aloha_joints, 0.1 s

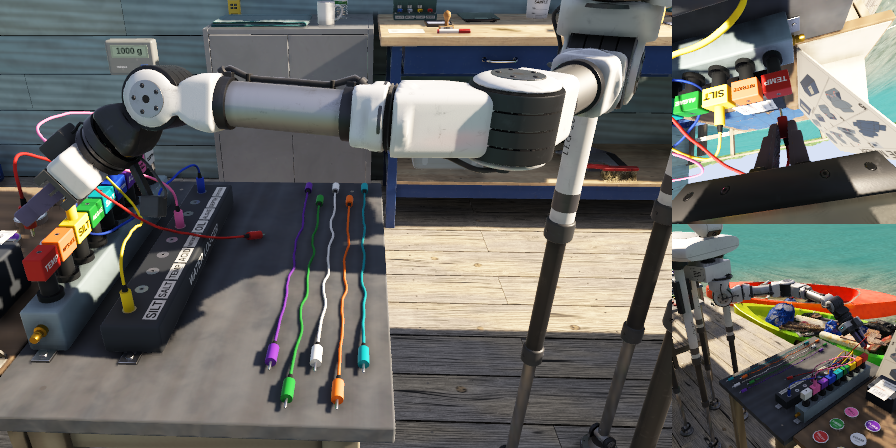R joints -43 92 89 73 -80 -41 -16, 1024 7 182, 74 -27 -61, 34 94 0, 12. Torso joints 628. Base. Camera 862 699 479, -26 -85 -46, -95 30 -1
[-0.743, 1.613, 1.548, 1.266, -1.393, -0.709, -0.273, 0.11, 0.628, 0.000, 0.000, 0.000]

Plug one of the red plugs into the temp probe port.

[-0.748, 1.602, 1.551, 1.269, -1.385, -0.701, -0.272, 0.00, 0.628, 0.000, 0.000, 0.000]
